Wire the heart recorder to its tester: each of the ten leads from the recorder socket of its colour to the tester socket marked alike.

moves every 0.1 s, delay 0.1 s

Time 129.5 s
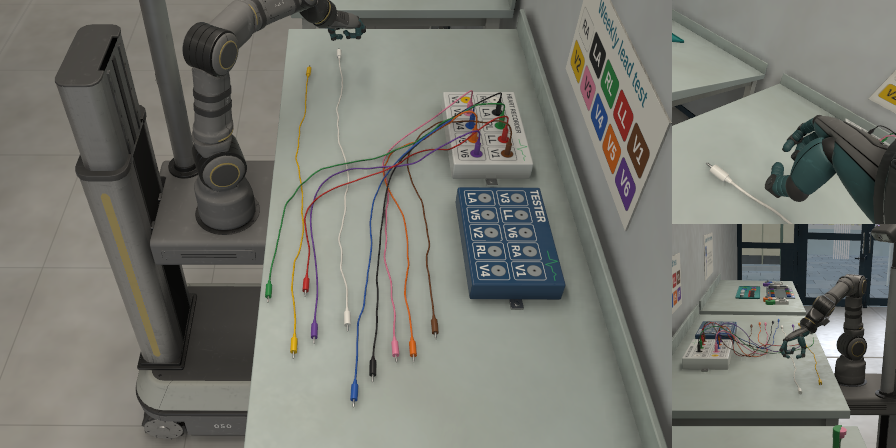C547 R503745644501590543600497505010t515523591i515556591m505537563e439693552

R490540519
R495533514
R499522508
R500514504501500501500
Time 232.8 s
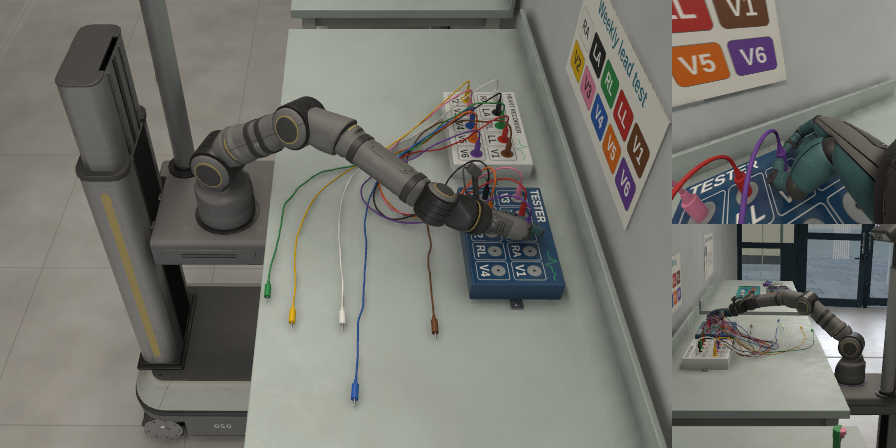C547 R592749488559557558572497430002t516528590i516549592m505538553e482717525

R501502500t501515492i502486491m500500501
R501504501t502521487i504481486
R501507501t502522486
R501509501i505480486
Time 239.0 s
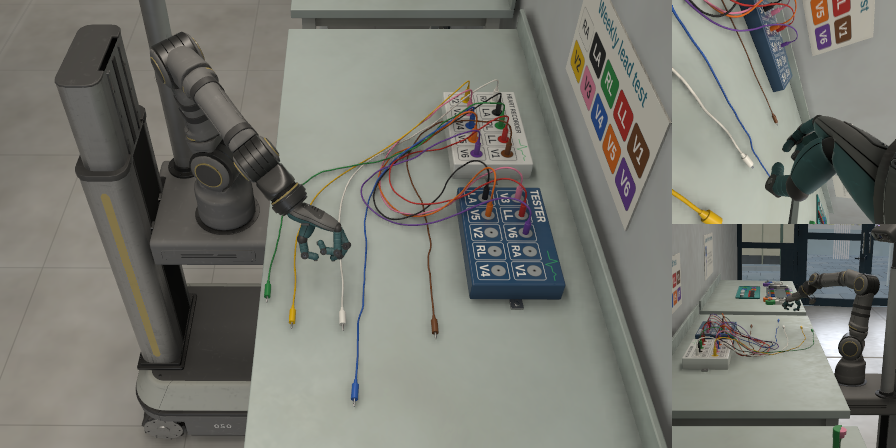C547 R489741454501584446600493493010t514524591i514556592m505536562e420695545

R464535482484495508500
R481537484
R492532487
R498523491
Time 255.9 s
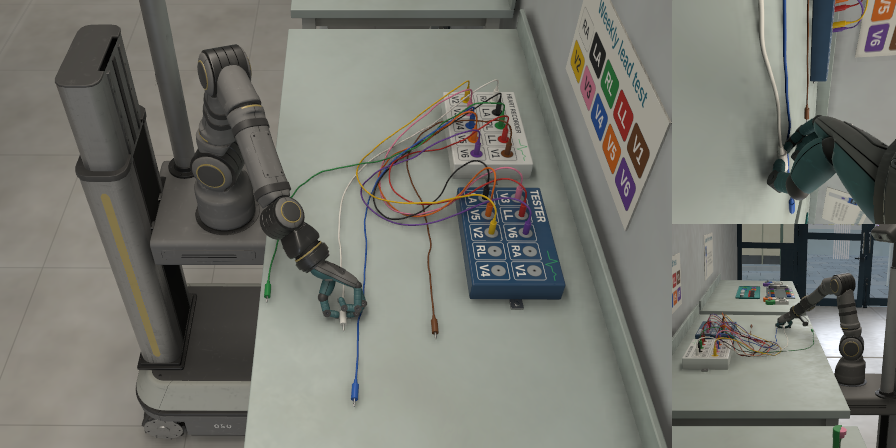C547 R503765444502576434600500503003t515528591i515550592m505536562e447695536

Rt501504497i501496497m500500498
Rt501507496i501492496m500500497
Rt501508496
Ri502492497m500500497
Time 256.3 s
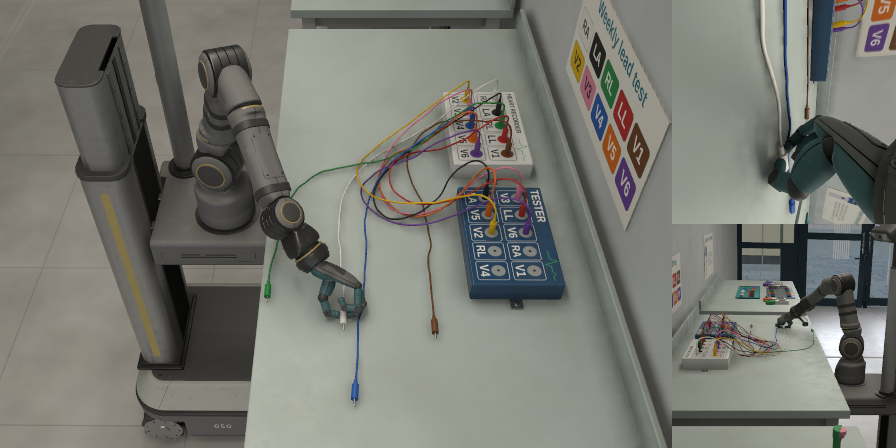C547 R503766443502576435600500503002t515529589i515550591m505536560e447695536

Rt501508497m500500497
Ri502491496
Rm500500497
R500496501
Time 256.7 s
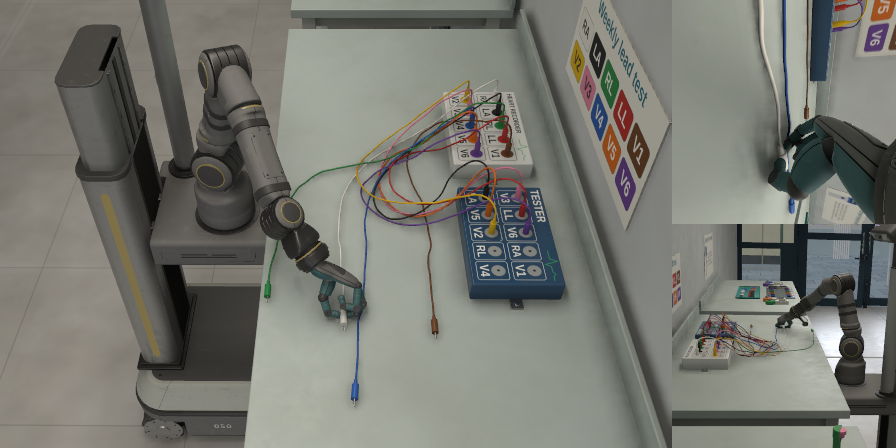C547 R503766443502576434600500502001t515529590i516550591m505536557e447695536

R501485501
R504472502502501499500m500500498
R511462503505503497500t501505498i500494497
R522462505511506494500t501503499i500496498m500501498
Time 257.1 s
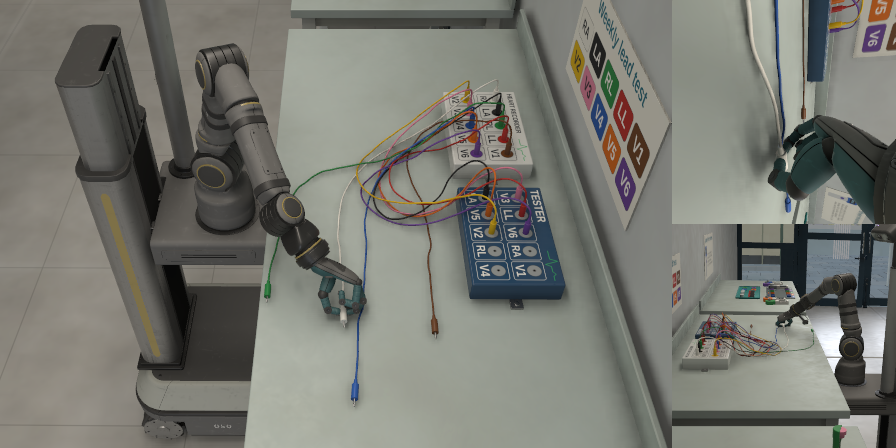C547 R504759444502577436600499502002t515529590i516549592m505537554e444694537

R536468509518509491500i500496498
R547476512523512488500
R553481514526514486500
R555484515527515485500t500504498
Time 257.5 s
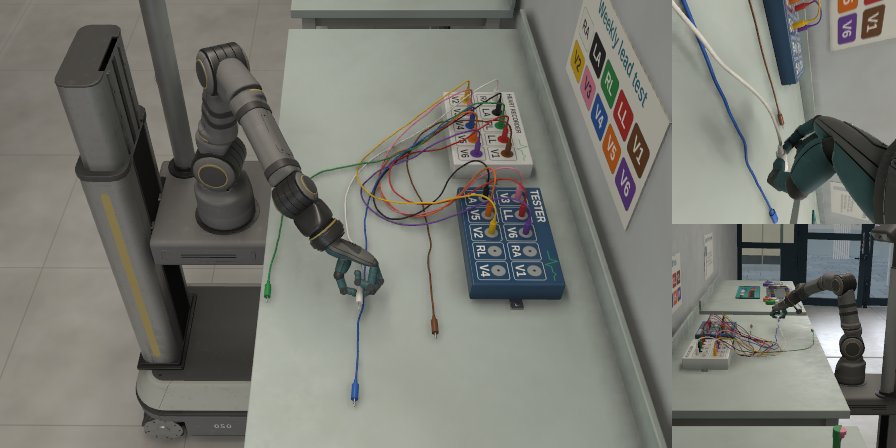C547 R515751447504587451599491491002t515528590i516549591m505537553e451695536

R555485515528516485500t500505497i500495497e540513497
R554486514528516485500t501506497i501494497
R554487514528515485500t501507497i501493497
R554487514528515485500t501508496i502492496
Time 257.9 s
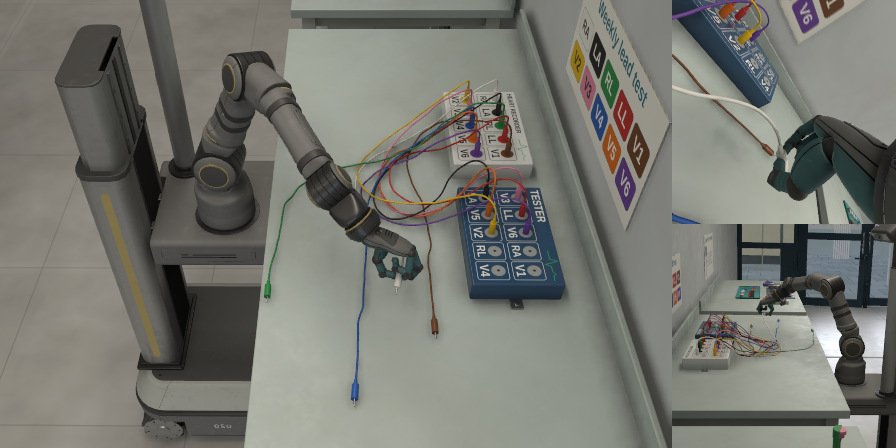C547 R532746453512597478593481470002t515528590i515549591m505537553e463700535

R554488514528515485500t501509496
R554488514528515485500t501510496i502491496
R555488514527514485500i501491495
R554488514527514484500
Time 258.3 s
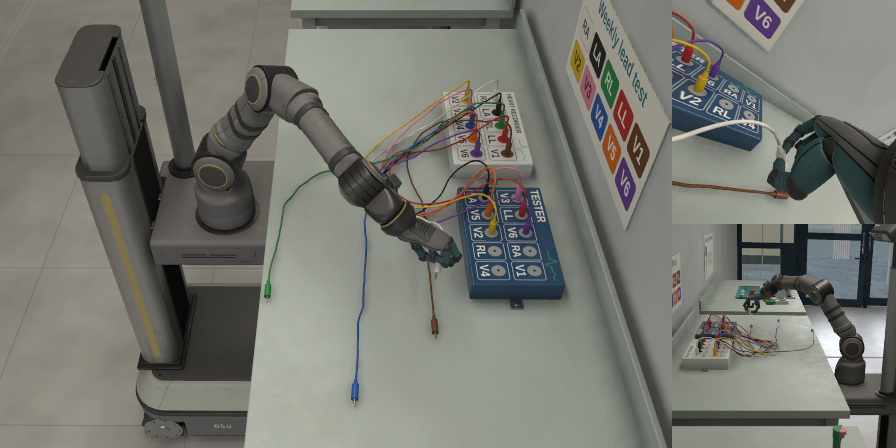C547 R552742459528596508582480446002t515529590i517549592m505537553e472706532

R554489514527514484500
R553491515528514484500
R552493515528515485500
R549500516526514486500
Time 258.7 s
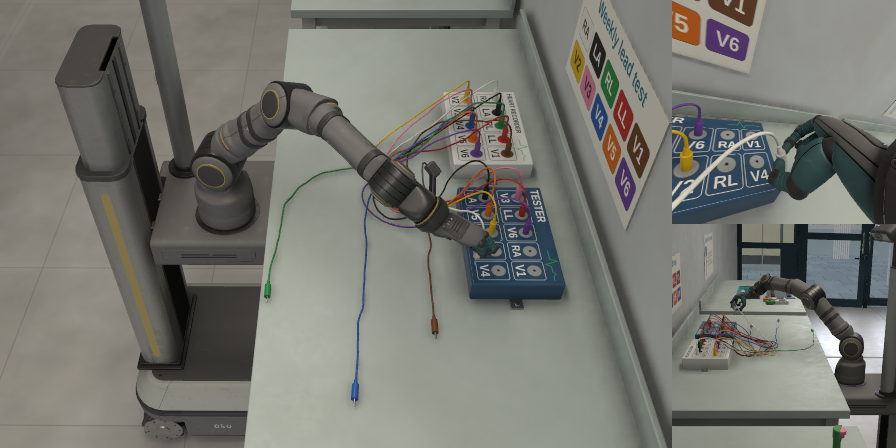C547 R568739464544585528571485431002t515529590i516549592m505537553e479713527

R544508515523513487500
R535515515519510489500
R526518512515508491500
R517517509511506494500t501506497i500493496
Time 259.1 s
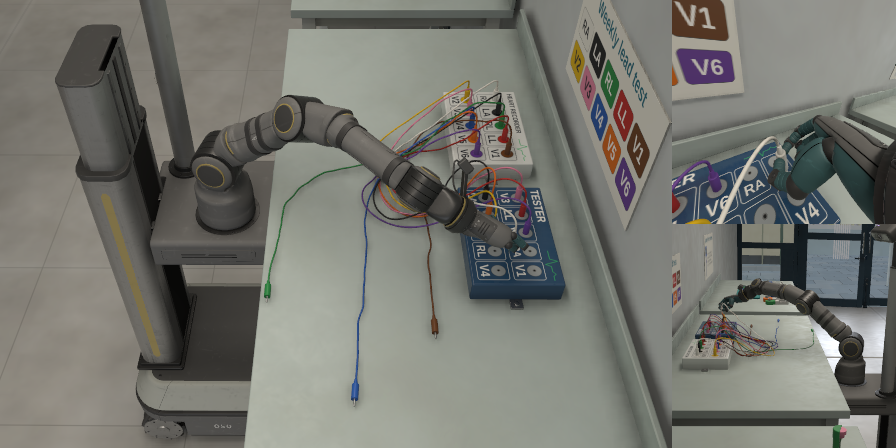C547 R583741470560568541559497419002t515529590i516549592m505537553e483717527

R511513506507504496500t501504498i500496498
R506508503e505504504
hold
hold
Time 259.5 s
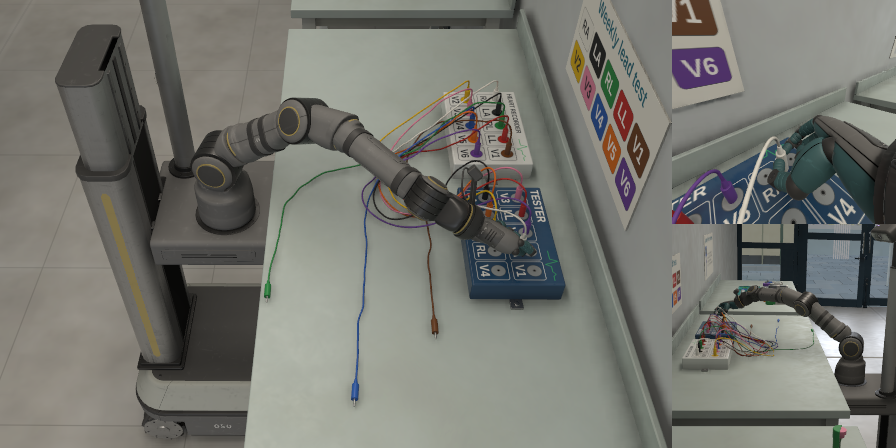C547 R586744472564563543556500417002t515528590i515549592m505537553e485718528

hold
R500500500
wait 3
R507500505501500499500
R514501510502500497500
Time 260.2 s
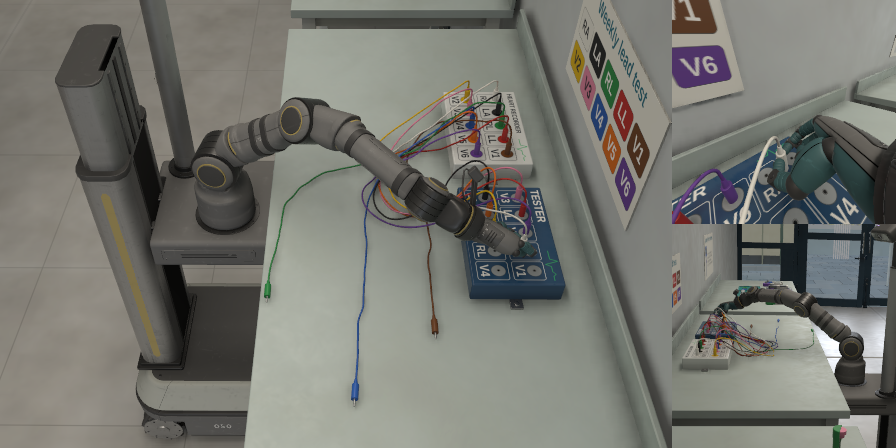C547 R586745472564563543556500417002t515528590i515549592m505537553e485719528

R518503513
R517504512502500497500
R511505508501500498500
R506505504
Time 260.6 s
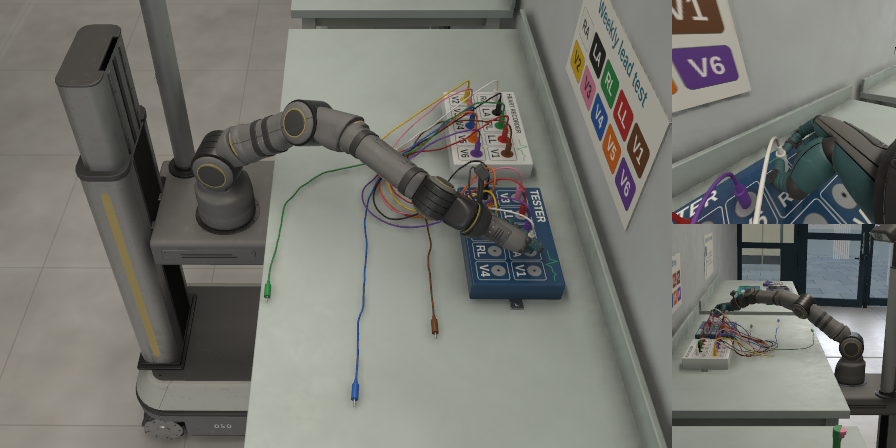C547 R591746476566560545556500417002t515528590i515549592m505537553e487721528

R502505501
R500505500
R499506500
R499506500
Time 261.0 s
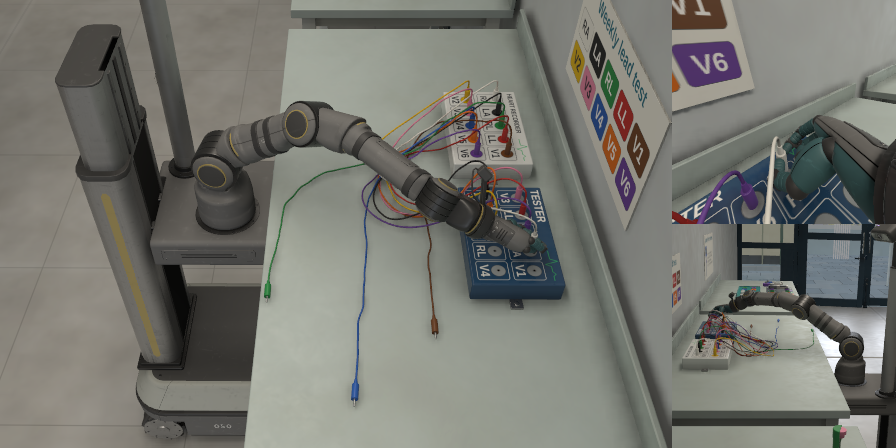C547 R592747476567560545556500417002t515528590i515549592m505537553e487721529

R500505500
R500504500
hold
R500502500
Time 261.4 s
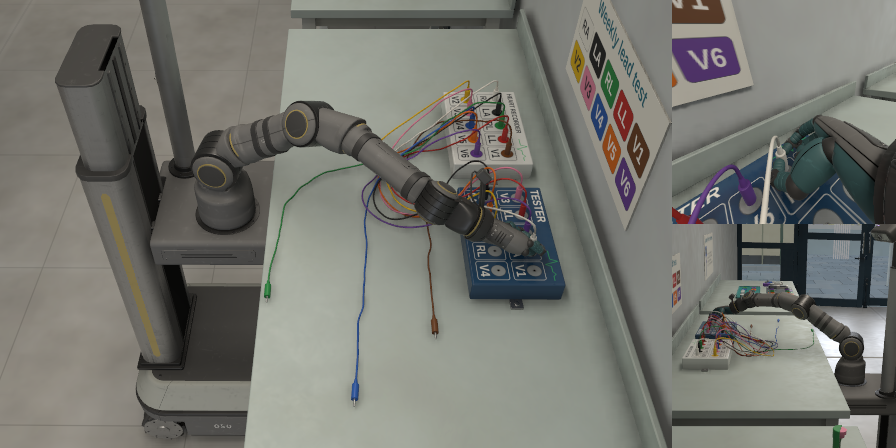C547 R592749476567560545556499417002t515528590i515549592m505537553e487721529

hold
Rm500500501
Ri501495497
Rt500506498i501494497
Rt500507497m500500499
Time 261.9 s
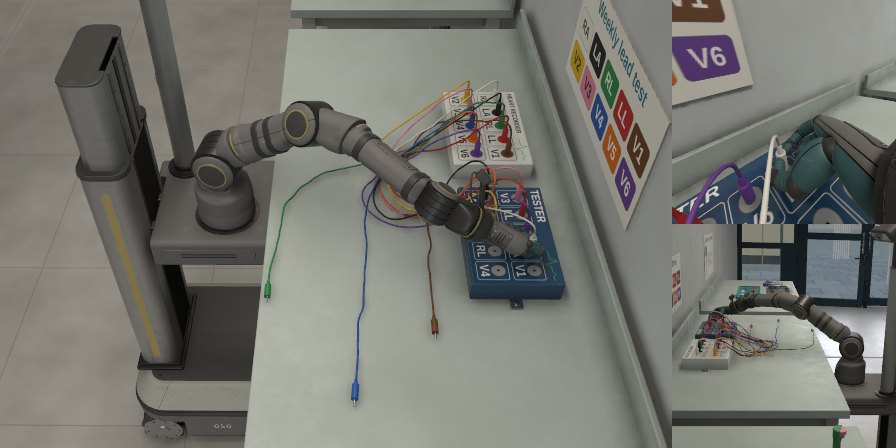C547 R592749476567560545556500417002t515528590i515549592m505537553e487721529

Rt500504498i500496498
Ri501496498
R500501500t501508497i502492496m500500501
R500503500t502513494i503488493
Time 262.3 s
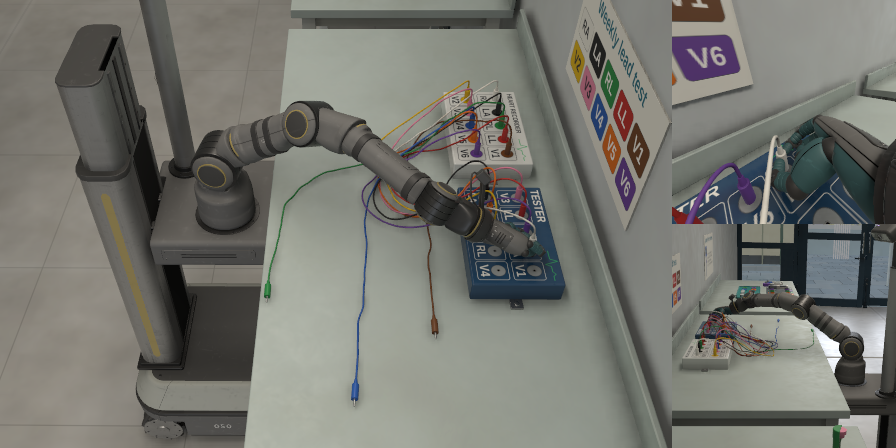C547 R592749476567560545556500417002t515528590i515549592m505537553e487721529

R501505500t501511495i501490494
R501507500t501512494i502489494
R501506501t502514492i503487492m500500499
R500505500t502516491i504485491
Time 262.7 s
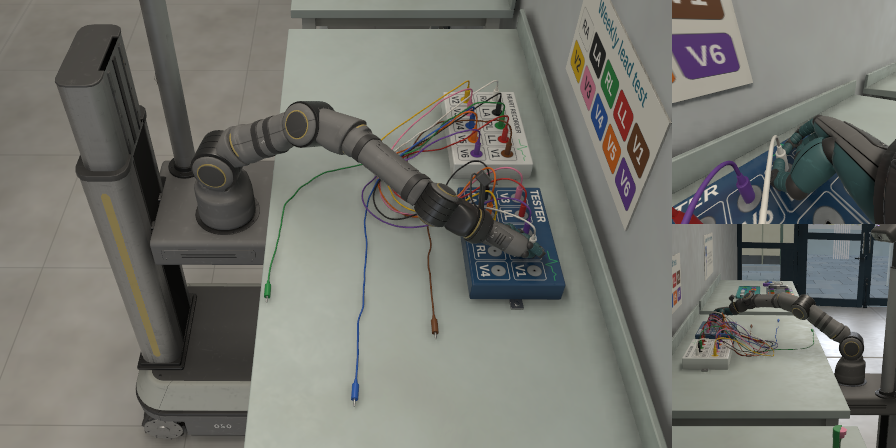C547 R592750476567560545556499417002t515529590i515549592m505537554e487721529

R501503500t501508496i502492496
R501500500t499500500i500500501m500500501
R501498501t500499500i500501500m500500501
R500496500t499498500i499502500
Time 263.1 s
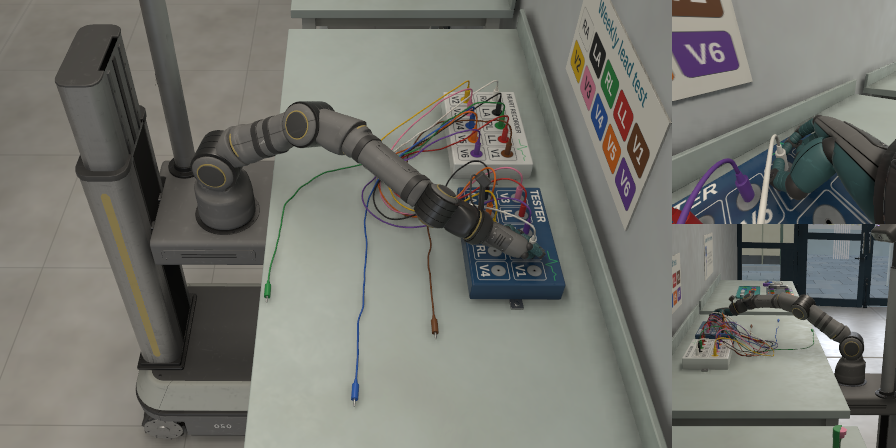C547 R592751476567560545556499417003t516528590i516549592m505537553e487721529

R500492500t500498500i499503500
R500487499t500498500
R500486499t499502499i500498499m500499509
Rt500507498i501493497m500499507
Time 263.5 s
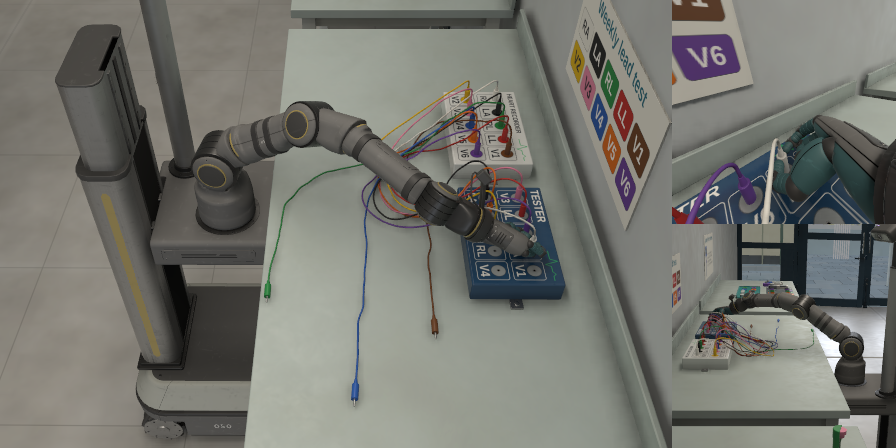C547 R592748476567560545556500417006t515526590i515552592m505537554e487721528

R500496500t499502500i500498500m500500507
Rt501504498i501496498m500500502
Rt500499501i500502501m500500502
hold
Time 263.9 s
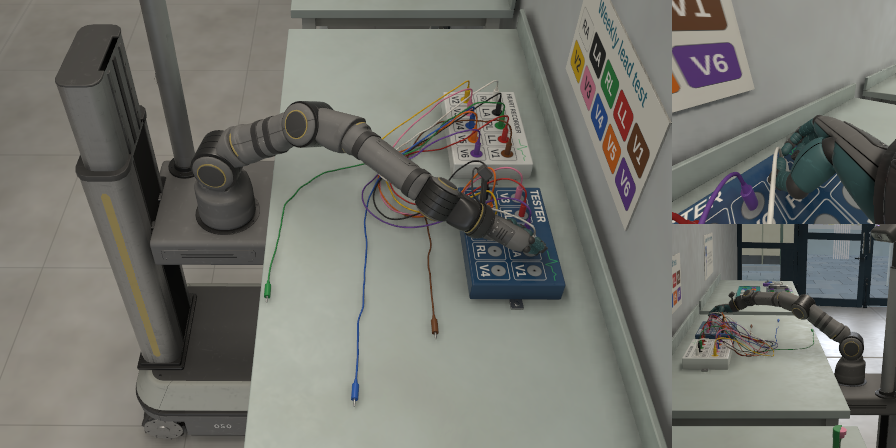C547 R592746476567560545556500417000t515530589i516548591m505536562e487721528

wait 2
R500501500t500501500i500499500
R501503500t501508497i501493497m500500498
R501504500t500503499i500498499m500500499
R501506500t501509496i501493496m500500498
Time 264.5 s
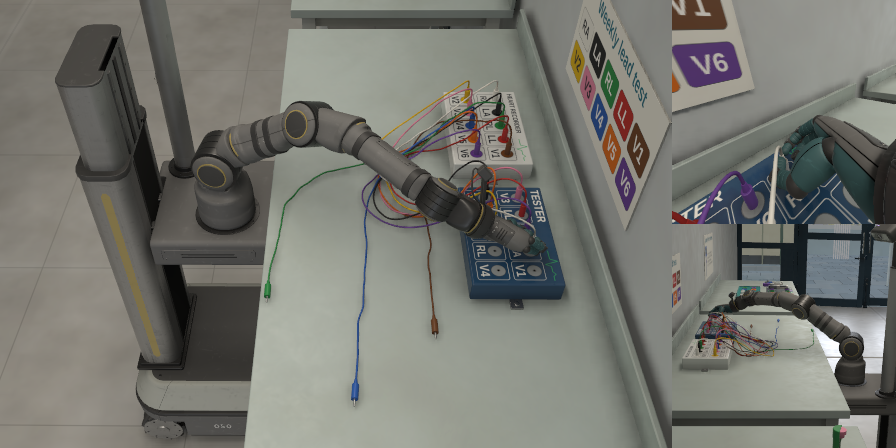C547 R592747476567560545556499417000t515531590i516547591m505536561e487721528

R501508500t501511494i502491495m500500497
R501509500t501512494i502490495
R501510500m500500497
R502511500t499510495m500500497
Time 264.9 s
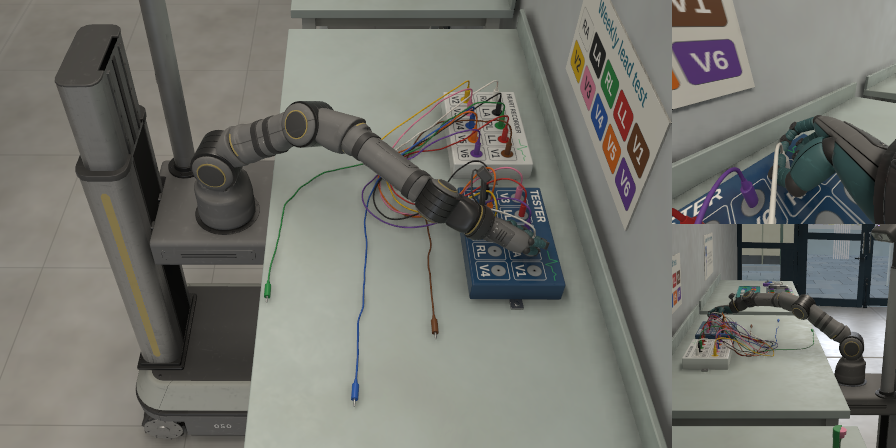C547 R592748477567559545556499417000t517533589i519546590m505536558e487721528

Rt499509496i498492496
R502508499t499508497i498493497m500500497
Rt499507497i499493497
Rm500500498
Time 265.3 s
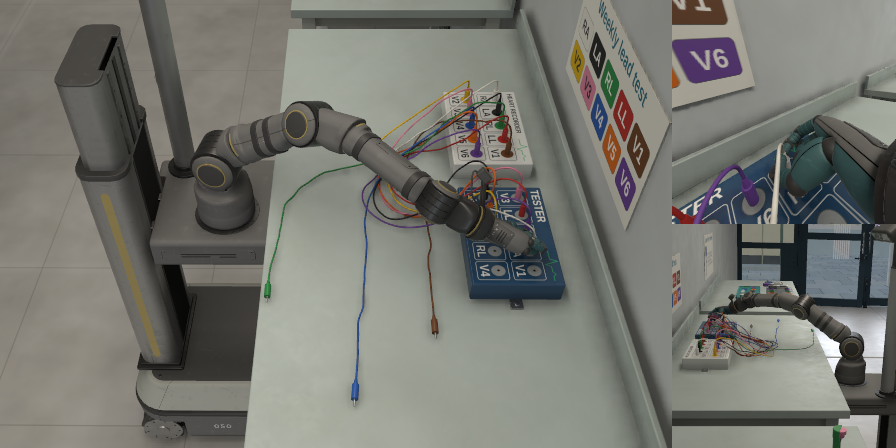C547 R593749477567559544556499417000t517533589i517546590m505536555e487721528

Rt499506497i500494497m500501498
Ri500494498
hold
Rt500508497i501493497
hold
Re497498496
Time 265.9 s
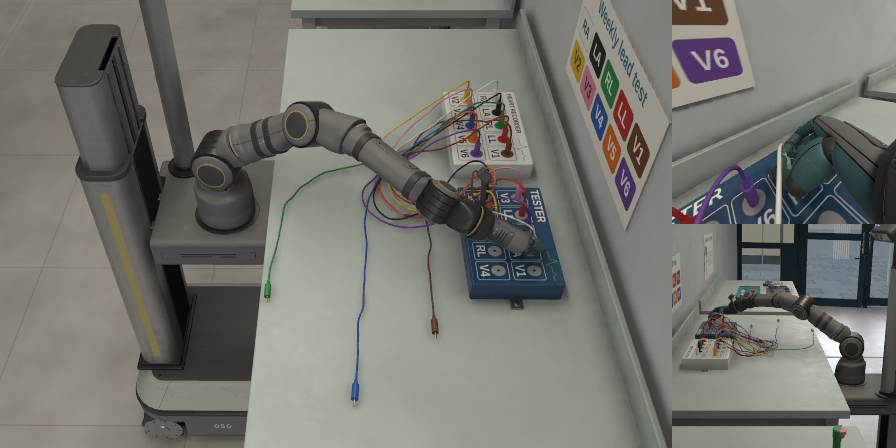C547 R593748477567559544556499417000t516533589i516546590m505537553e487721528

Re494496492
Re492495489
R500507499t500507498i501494498
R500502500t499502499i500499499m500500503e494496493
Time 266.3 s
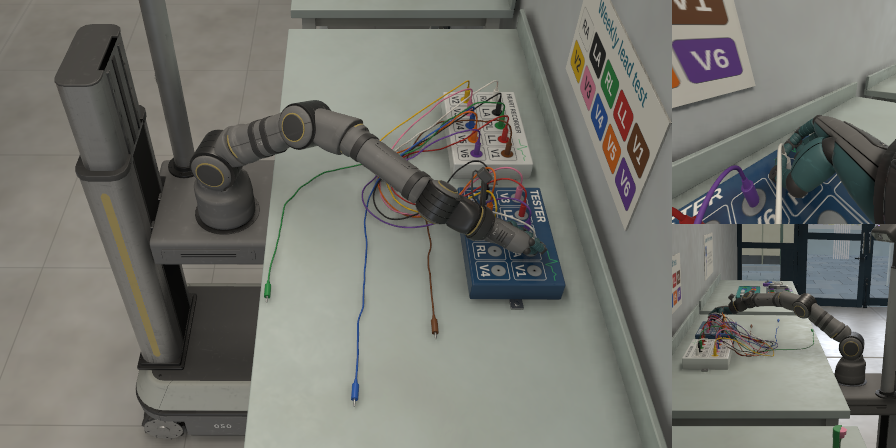C547 R593748477567559544556499417000t516533589i516546590m505537553e485720526

R500499500t499494501i499506501m500500505e495497495
R500498500t499491502i499509502m500498507
R497495497t499490502i499509502
R490487493t499494501m500499503
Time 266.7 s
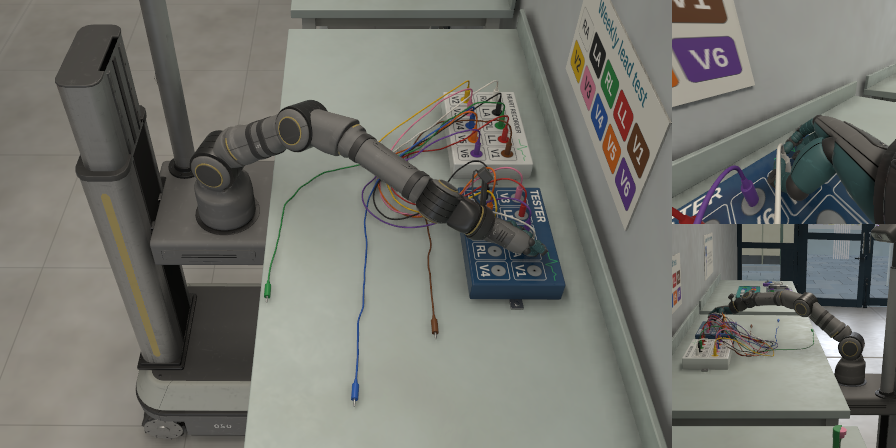C547 R592748477567560545556500417009t515524591i515555591m505536560e484719525

R479479487499500500500t500498500i500502500m500501503
R468472483497499501500
R456471483493497504500i500499500
R443476486487493508500
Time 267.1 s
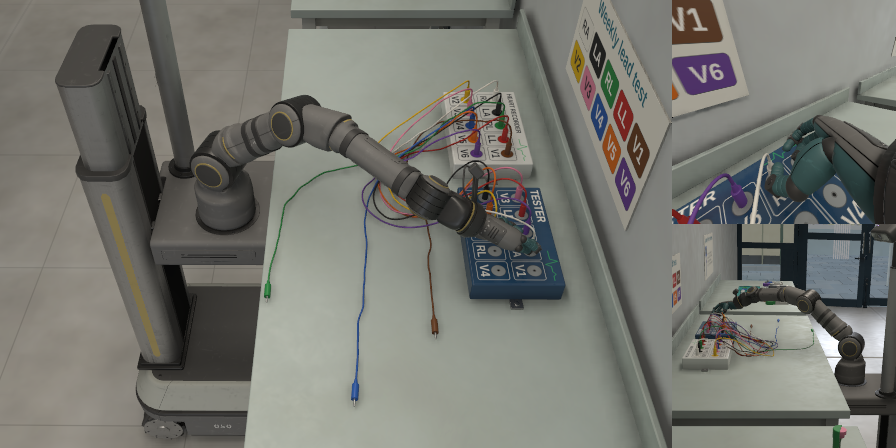C547 R582740471565563543557497418010t515523590i515556591m505537563e479714525

R433484490480489510500
R427492494475485510500
R424497497473483508500
R422500498471481506500
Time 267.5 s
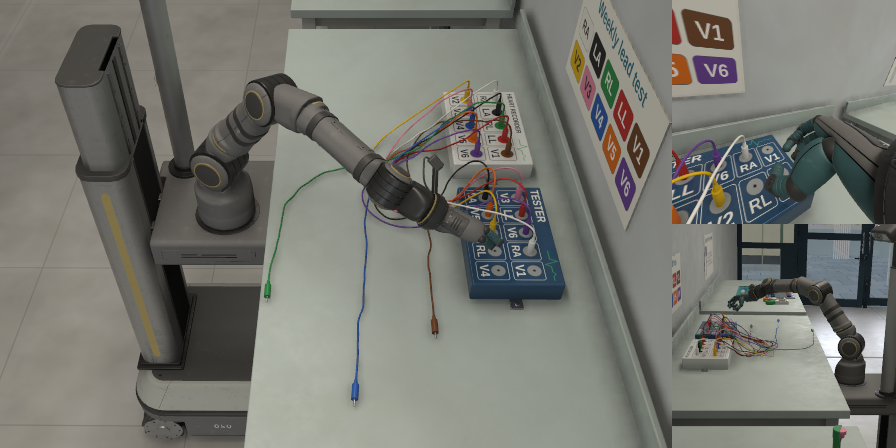C547 R562737469554577535568485428010t515523590i515555591m505537563e465703528

R421501498471480504500
R421502499470480503500
R422502499470482504500
R423502500469484505500
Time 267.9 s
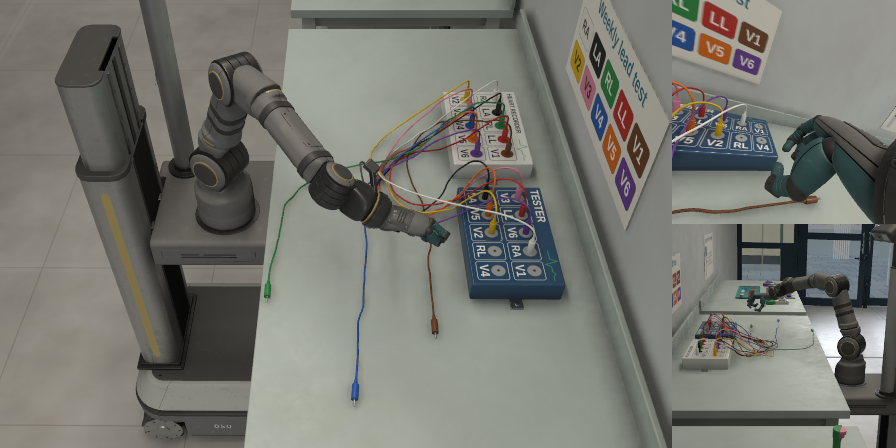C547 R536738467546587518581467452010t515523590i515555591m505537563e449695533

R424502501468487508500
R426502501468489511500
R428502502468492514500
R433503502470494517500
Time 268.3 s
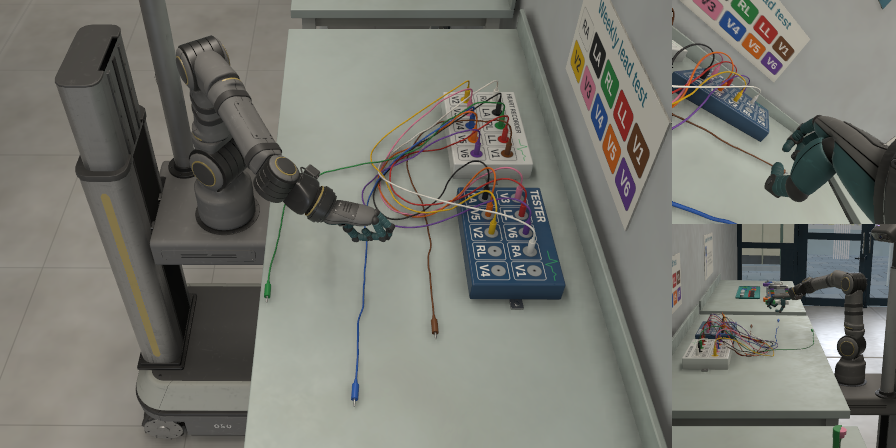C547 R509739467535593487590463478010t515523590i515555591m505537563e433693542

R438503503471495519500
R442503502473496521500
R444503502474497521500
R444504501475497521500
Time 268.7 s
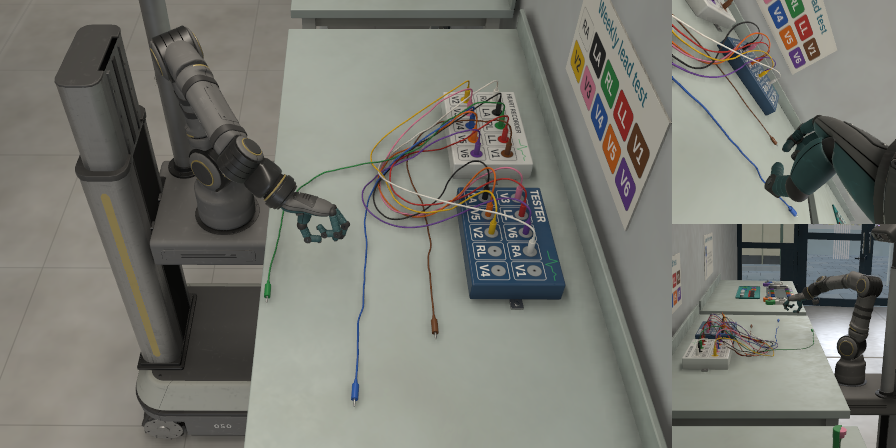C547 R489740467516590460597478491010t515523590i515555591m505537563e420695553

R446508500476496520500
R449514498478495518500
R457521495481495515500
R467528492486496510500
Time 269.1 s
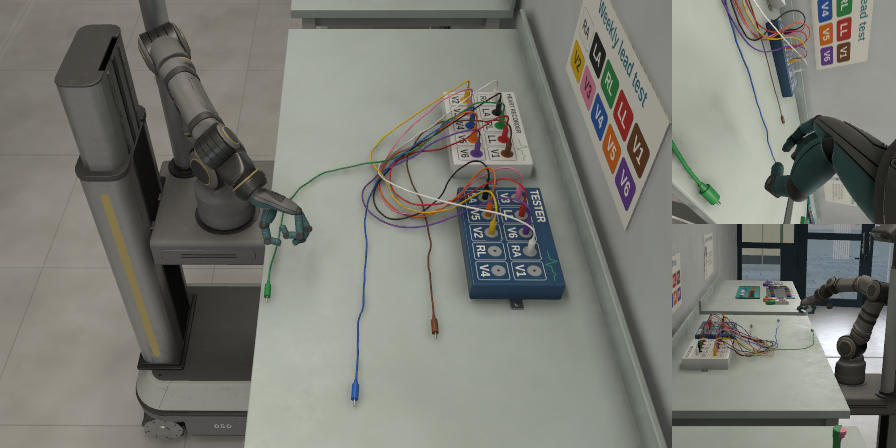C547 R474743466504581441600494499010t515523590i515555591m505537563e412699561

R478532490491497507500
R488531490
R496525492498499502500
R499518494
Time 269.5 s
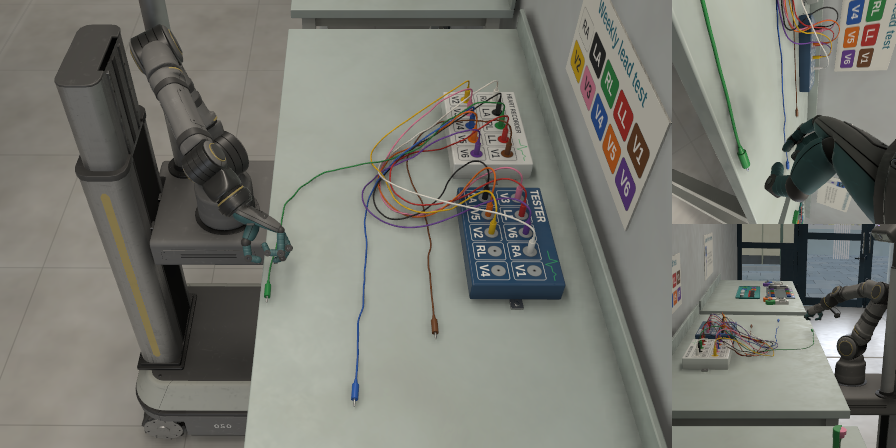C547 R468753462502576435600499502010t515523590i515555591m505537563e409700560

R501511496
hold
hold
hold
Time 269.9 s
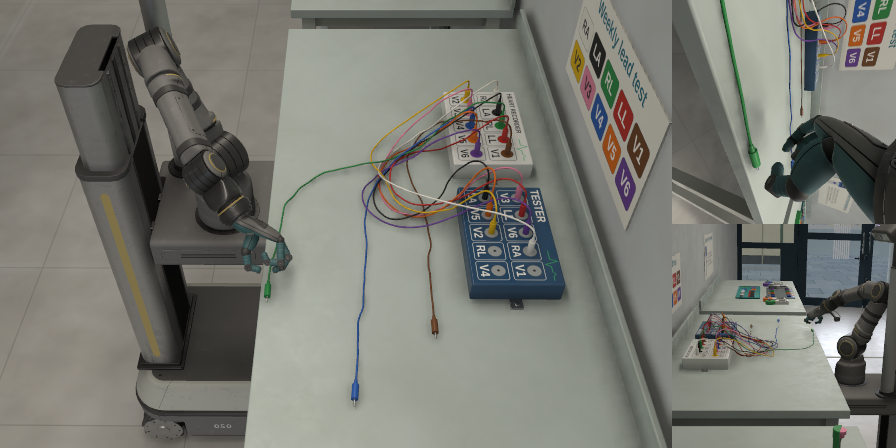C547 R468755461501575434600500502010t515523590i515555591m505537563e409700558

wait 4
R500509498
R500518496500501500500t500503499i500497499m500500499
R500524495t500502500i500498500m499500500
R500524495t500502499i500498499
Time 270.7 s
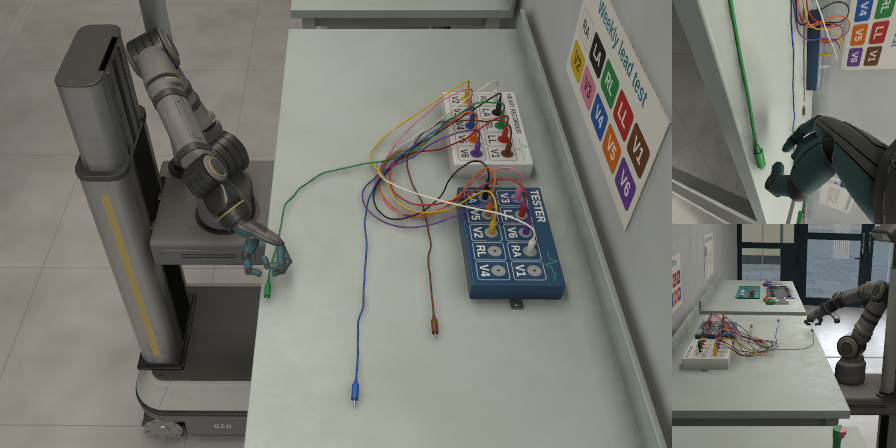C547 R468759461501575434600499501008t515525590i515554591m505537562e408700556

R500521495500501501500t500505498i501495498m500500498
R501518497t500503501i500497501m501500500e502498490
R501512498i500496501m500500501
R501507499t500501501i500497501
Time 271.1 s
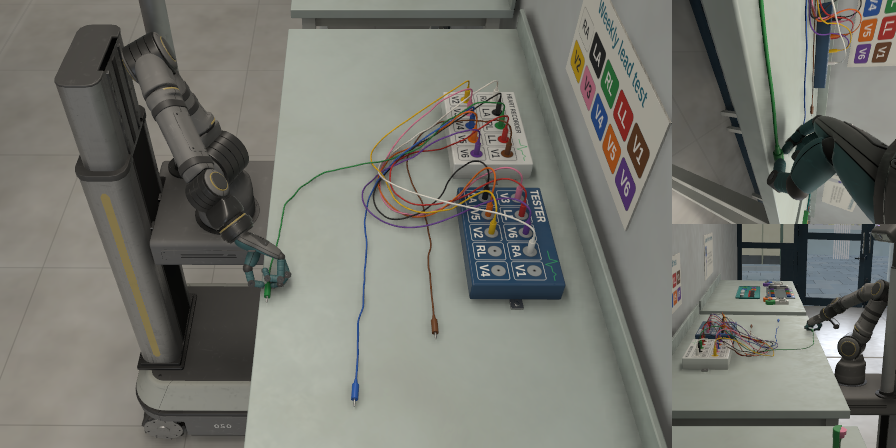C547 R468765459500575434600500500003t515528590i515550592m505536562e408699552

Rt500498500i500499500
Rt501502498i501496498m500500499
Rt501506497i501493497m500500497
Rt501508496i501492496
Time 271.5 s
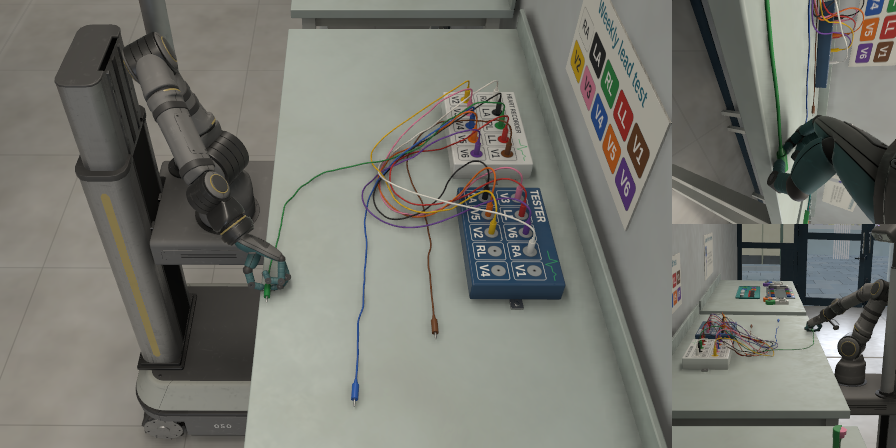C547 R468766459500575434600500500002t515528589i515549591m505536561e408699552

Rt501507497m500500497
Rt501508497i502492496m500500497
hold
Rm500500497
R501496500
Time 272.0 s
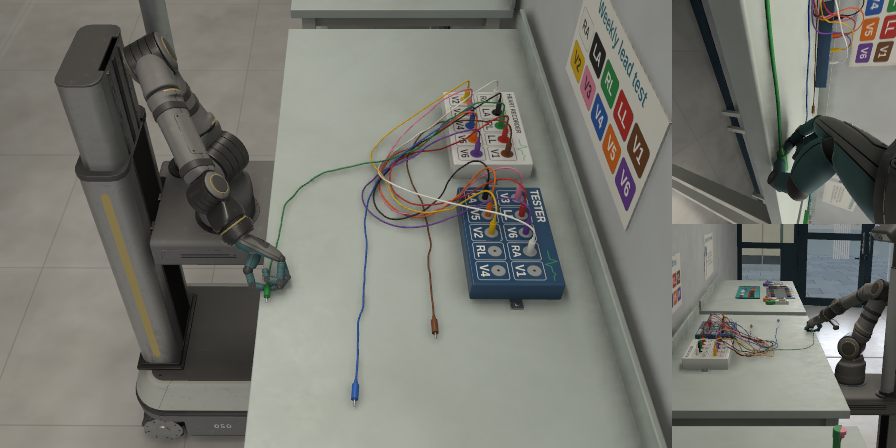C547 R468766459500575434600500500002t515528590i516549591m505536557e408699552

R501485500501500500500
R505473500502501499500i501491496m500500498
R511464500505502498500t501505498i500494498m500500498
R525464501510504496500t500503499i499496499
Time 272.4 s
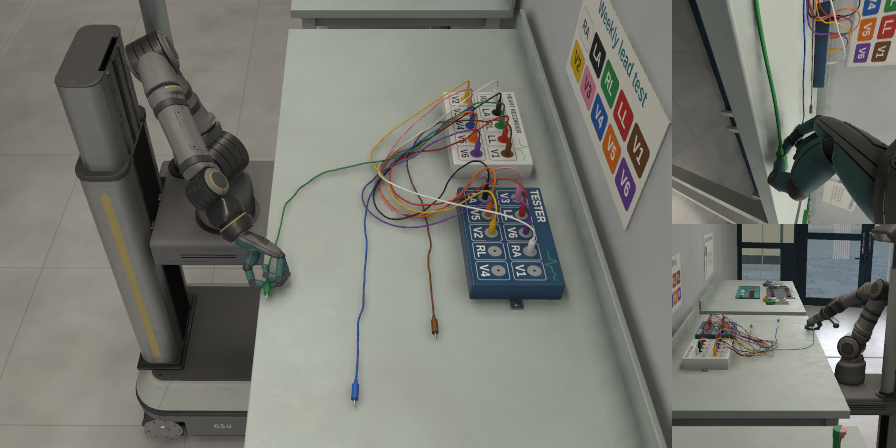C547 R469759459500577436600499499002t515528590i517549592m505537554e411699555

R543468501517507493500m500501499
R559475501523509490500i500496498
R569481501527511489500
R572484502529511488500t501504498i501495497
